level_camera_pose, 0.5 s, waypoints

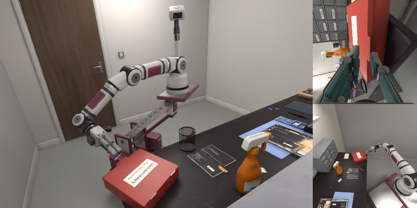R -221 475 621, 73 38 -56, -30 93 24, 20. Camera 1413, -3 38 92, 100 8 0
R445619405573538444470593524020

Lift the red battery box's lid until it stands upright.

R451620399573539444470592524030
